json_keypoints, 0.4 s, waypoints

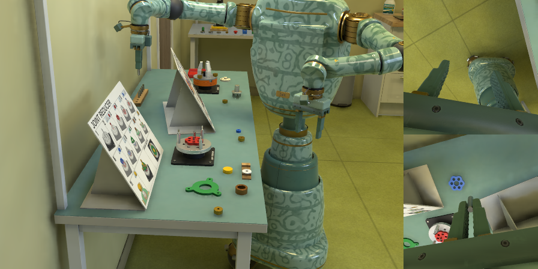R 540 -425 1105, 2 -5 -100, -86 -50 1, 9. L 467 236 965, 0 0 -100, -17 -99 0, 66. Base. Camera 1881 737 1538, -78 -51 -37, -55 83 2
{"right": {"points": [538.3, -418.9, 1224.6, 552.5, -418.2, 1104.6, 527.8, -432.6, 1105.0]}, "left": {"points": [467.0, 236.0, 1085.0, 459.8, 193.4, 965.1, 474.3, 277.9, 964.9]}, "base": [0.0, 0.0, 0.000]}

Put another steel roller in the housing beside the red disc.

{"right": {"points": [556.1, -297.2, 1153.1, 566.7, -298.7, 1033.1, 549.5, -308.8, 1033.4]}, "left": {"points": [467.3, 236.2, 1084.7, 460.1, 193.7, 964.8, 474.6, 278.1, 964.6]}, "base": [0.1, 0.1, 0.000]}
